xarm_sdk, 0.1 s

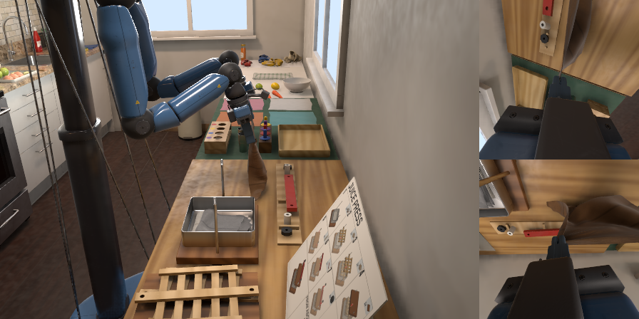R 440 -118 211, 26 -4 -96, 3 100 -4, 1. L 480 125 214, 33 -6 -94, -93 17 -34, 2. Base. Camera 232 -1426 709, 12 91 -40, 99 -14 -3
right.set_servo_cartesian([439.5, -118.0, 211.4, -177.8, 15.3, 178.9])
right.set_gripper_position(13)
left.set_servo_cartesian([479.7, 124.6, 213.9, -160.4, -0.2, -100.4])
left.set_gripper_position(16)
base.move(0.0, 0.0, 0.0)

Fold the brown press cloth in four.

right.set_servo_cartesian([426.7, -109.2, 201.2, -177.9, 14.6, 178.4])
right.set_gripper_position(2)
left.set_servo_cartesian([468.0, 136.8, 203.7, -161.3, 0.1, -99.8])
left.set_gripper_position(0)
base.move(0.0, 0.1, 0.0)
